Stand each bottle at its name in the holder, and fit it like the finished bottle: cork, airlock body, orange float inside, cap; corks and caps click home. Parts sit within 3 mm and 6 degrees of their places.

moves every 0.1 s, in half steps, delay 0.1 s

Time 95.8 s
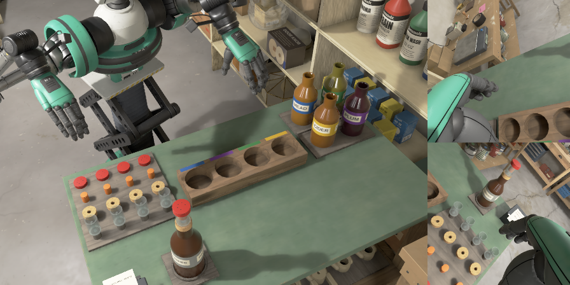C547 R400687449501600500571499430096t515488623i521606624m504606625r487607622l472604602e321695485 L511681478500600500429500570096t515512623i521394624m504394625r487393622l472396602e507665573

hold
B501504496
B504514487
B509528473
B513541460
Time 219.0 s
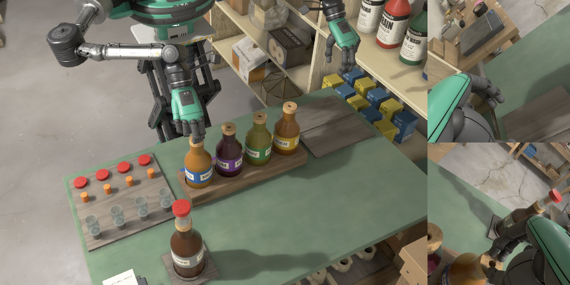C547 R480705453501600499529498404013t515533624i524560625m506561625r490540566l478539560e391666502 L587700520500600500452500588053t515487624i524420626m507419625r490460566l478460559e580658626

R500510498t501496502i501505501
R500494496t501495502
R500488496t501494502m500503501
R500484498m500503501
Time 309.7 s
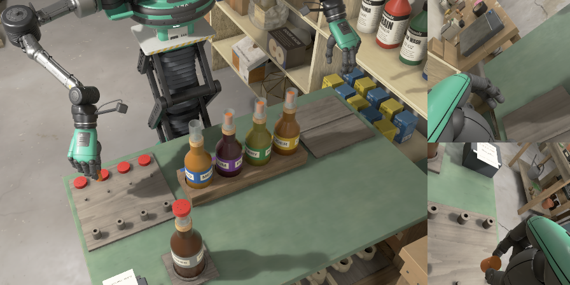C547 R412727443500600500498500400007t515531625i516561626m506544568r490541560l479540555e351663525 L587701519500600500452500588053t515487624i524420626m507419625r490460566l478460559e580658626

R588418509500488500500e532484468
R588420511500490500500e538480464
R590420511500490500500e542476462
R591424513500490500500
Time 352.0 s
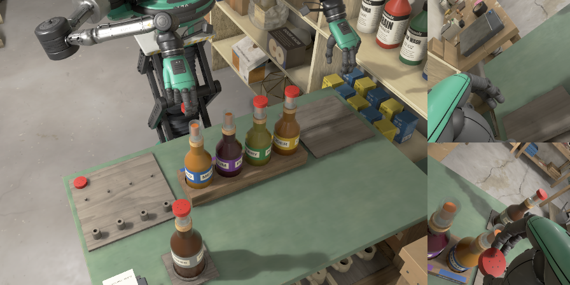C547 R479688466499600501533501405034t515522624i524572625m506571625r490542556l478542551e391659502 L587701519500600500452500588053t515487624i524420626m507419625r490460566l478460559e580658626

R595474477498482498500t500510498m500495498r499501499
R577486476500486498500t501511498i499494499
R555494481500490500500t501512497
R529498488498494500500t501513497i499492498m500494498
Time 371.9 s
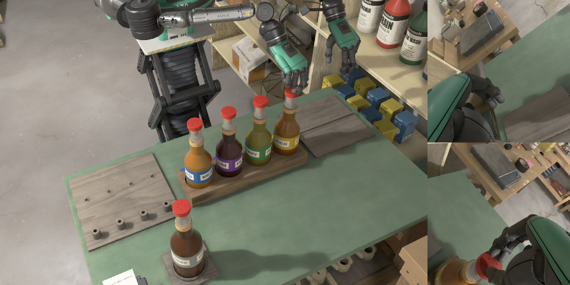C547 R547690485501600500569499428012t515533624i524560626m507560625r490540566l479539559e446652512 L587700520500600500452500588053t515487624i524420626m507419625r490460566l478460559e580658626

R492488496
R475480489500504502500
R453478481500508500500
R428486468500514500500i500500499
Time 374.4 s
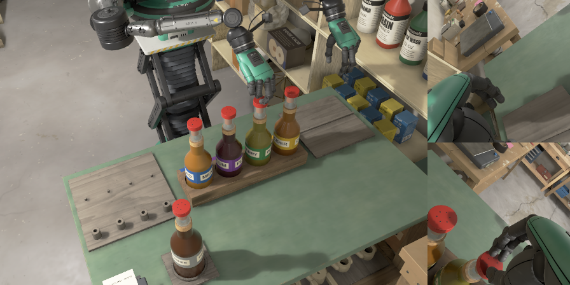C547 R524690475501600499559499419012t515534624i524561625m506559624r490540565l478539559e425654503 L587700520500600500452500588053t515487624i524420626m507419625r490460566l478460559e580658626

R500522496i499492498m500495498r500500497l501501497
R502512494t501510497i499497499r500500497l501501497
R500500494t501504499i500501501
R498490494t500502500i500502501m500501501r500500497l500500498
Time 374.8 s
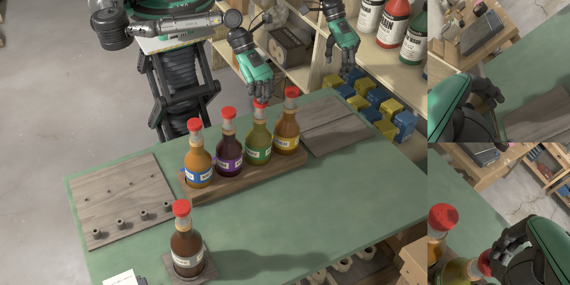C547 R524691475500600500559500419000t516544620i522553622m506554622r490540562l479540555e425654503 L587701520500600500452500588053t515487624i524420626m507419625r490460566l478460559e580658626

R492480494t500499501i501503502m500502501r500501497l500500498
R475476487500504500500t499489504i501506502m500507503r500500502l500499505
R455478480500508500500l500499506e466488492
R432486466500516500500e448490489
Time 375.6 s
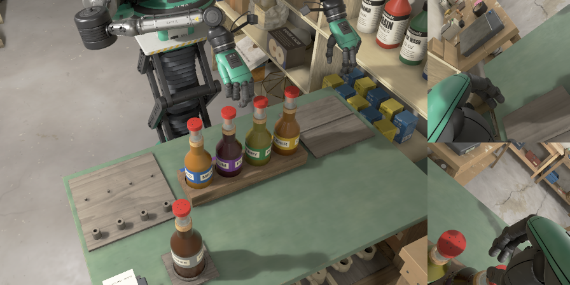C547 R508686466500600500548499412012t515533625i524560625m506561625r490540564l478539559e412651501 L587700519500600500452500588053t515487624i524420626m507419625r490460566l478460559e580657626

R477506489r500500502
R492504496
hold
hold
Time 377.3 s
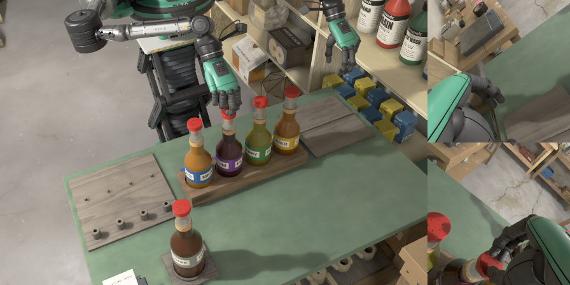C547 R502690464501600499545499411011t514534624i524560625m507560625r490540566l479539559e406654501 L587700520500600500452500588053t515487624i524420626m507419625r490460566l478460559e580657626

R500516496
R500506498
R498496496t502497501
R492486494
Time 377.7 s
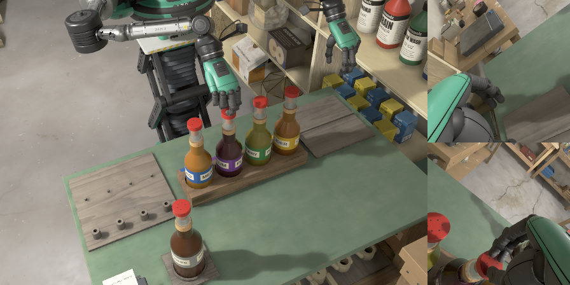C547 R502690464500600500545500411011t514534624i523560625m507560625r490540566l479539559e407654501 L587701520500600500452500588053t515487624i524420626m507419625r490460566l478460559e580657626

R475478487500506500500i501502501
R453478479500510500500t499500500i501500500e470488500
R432486468500516500500t499501500i500499500e454492502
R418494460500520500500i499499499e448494503
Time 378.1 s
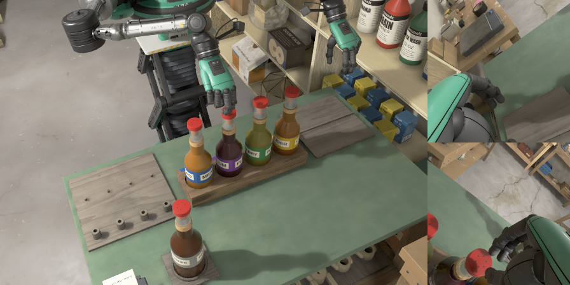C547 R496687461500600500541500409015t516531625i524561626m507561626r490540566l479539559e401653501 L587701519500600500452500588053t515487624i524420626m507419625r490460566l478460559e580658626

R422498460500520500500
R434504466500516500500
R457512480
R477506489500504500500
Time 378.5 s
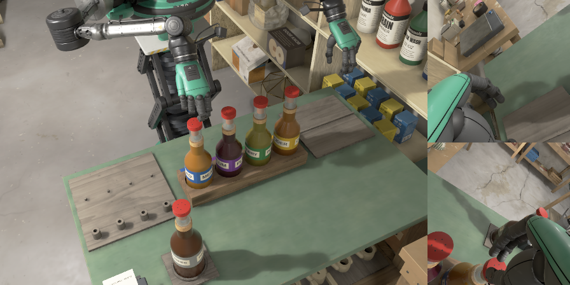C547 R481687453500600500530500405014t515532625i523561625m507561626r490540566l479539559e392653502 L587701519500600500452500588053t515487624i524420626m507419625r490460566l478460559e580658626

R492502496
hold
hold
hold
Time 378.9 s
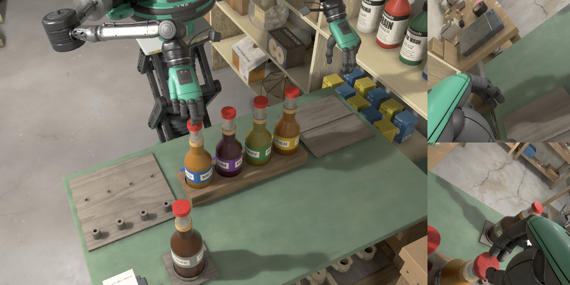C547 R479688452500600500529500404014t515532625i523561625m507561626r490540566l479539559e391653502 L587701519500600500452500588053t515487624i524420626m507419625r490460566l478460559e580658626

R498504500
R500510500
R500516500
R500520500
R500522500
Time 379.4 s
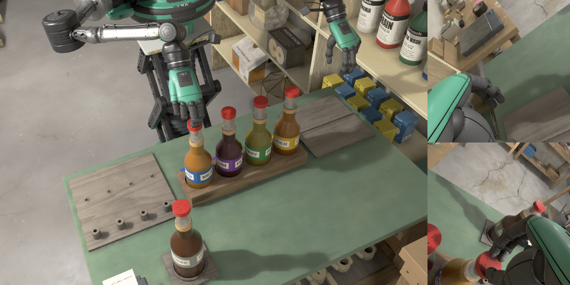C547 R479690452500600500529500404014t515532625i523561625m507561626r490540566l479539559e391654502 L587701519500600500452500588053t515487624i524420626m507419625r490460566l478460559e580658626

R500526500
R500530500502500502500t500501499
R498534498i501500500m499500500
hold
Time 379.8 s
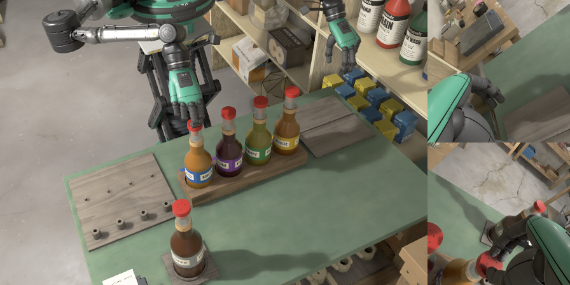C547 R479690453501600499529499404013t515533624i523561625m506560625r490540566l479539559e391655502 L587700520500600500452500588053t515487624i524420626m507419625r490460566l478460559e580658626

hold
R498530498t500504499i500499500m500498499
R498524498t501511497i499495499m500495498r500500497l500501498
R498516498t502519493i498491497m500491496l501500497
R500506498t502521493i498490497m500492497r500500497l501501497
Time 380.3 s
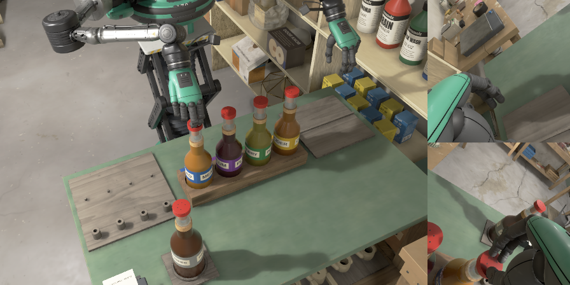C547 R479690453501600499529499404005t516537622i523559624m506557624r490540565l478539558e391655502 L587701520500600500452500588053t515487624i524420626m507419625r490460566l478460559e580658626

R500494500t499491503i501505502m500506502r500500502l500500502
R498484502i501508503r500500502l500500502
R498480502i501506502
R498484502i500502500r500500501l500500501
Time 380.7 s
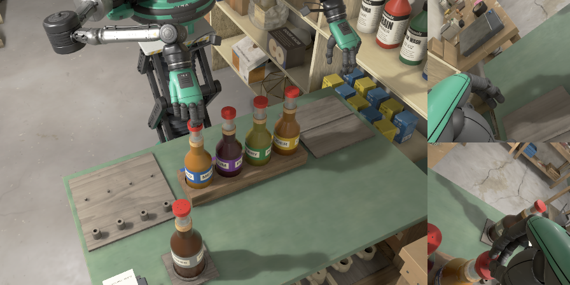C547 R479689452500600500529500404010t515536623i524561625m506560624r490540565l479539559e391654502 L587701519500600500452500588053t515487624i524420626m507419625r490460566l478460559e580658626

R500492500i500499500
hold
hold
hold
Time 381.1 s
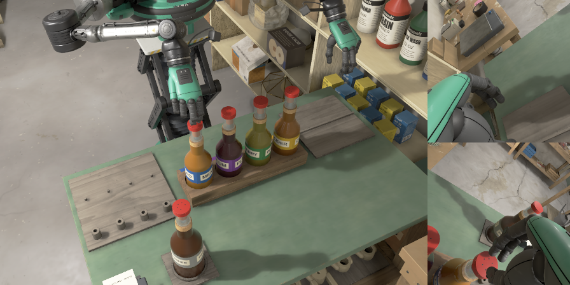C547 R479687452500600500529500404013t515533624i524561626m506561625r490540566l478539560e391654502 L587701519500600500452500588053t515487624i524420626m507419625r490460566l478460559e580658626

hold
R498494502
R492490502t500497501i500503500m500503501
R478480503t500491501i500509500m500509501
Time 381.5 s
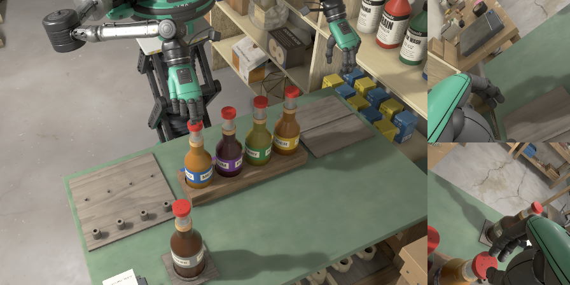C547 R479687452500600500529500404013t515533624i524561626m506561625r490540566l478539560e391654502 L587701519500600500452500588053t515487624i524420626m507419625r490460566l478460559e580658626

R460476504t500486500i500514500m500514500e466488508
R437472509t500487500i500513500m500513500e447486515
R421474512
R411470513
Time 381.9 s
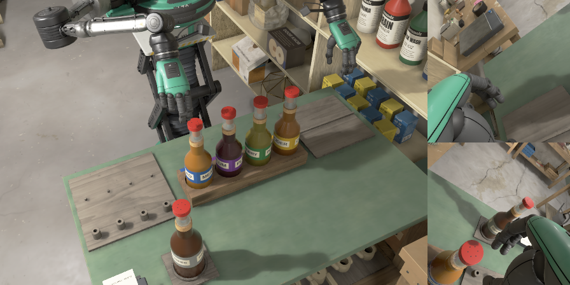C547 R468681454500600500529500404043t515518625i524576626m506576625r490540566l478539560e381652505 L587700519500600500452500588053t515487624i524420626m507419625r490460566l478460559e580658626

R409478513
R417478512
R429482508
R450486505
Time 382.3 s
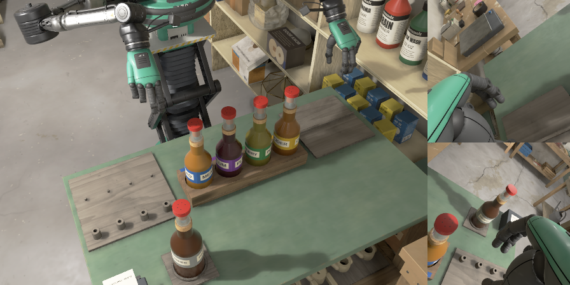C547 R451677457500600500529500404045t515517625i524577626m506577625r490540566l478539560e368653512 L587701519500600500452500588053t515487624i524420626m507419625r490460566l478460559e580658626

R468492504
R486496503
hold
hold
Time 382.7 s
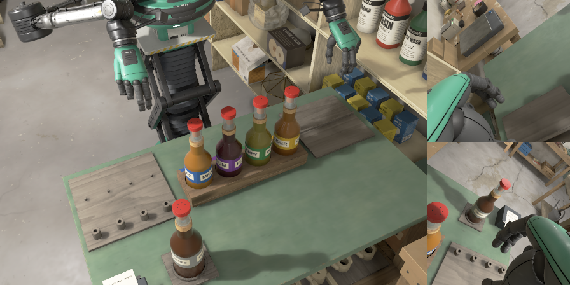C547 R447676457500600500529500404045t515517625i524577626m506577625r490540566l478539560e365653514 L587701519500600500452500588053t515487624i524420626m507419625r490460566l478460559e580658626

hold
hold
hold
hold
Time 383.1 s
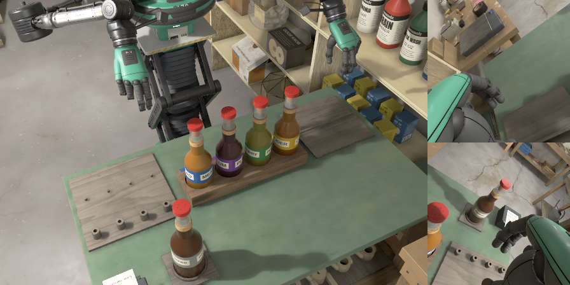C547 R447676457500600500529500404045t515517625i524577626m506577625r490540566l478539560e365653514 L587701519500600500452500588053t515487624i524420626m507419625r490460566l478460559e580658626

hold
hold
hold
hold
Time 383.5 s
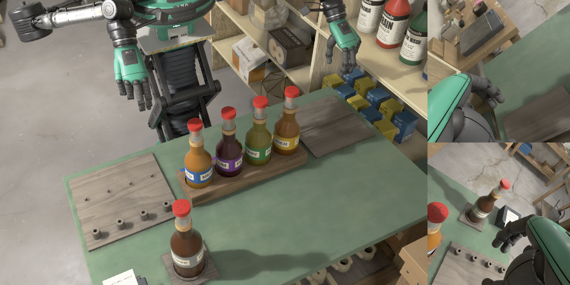C547 R447676457500600500529500404045t515517625i524577626m506577625r490540566l478539560e365653514 L587701519500600500452500588053t515487624i524420626m507419625r490460566l478460559e580658626

done
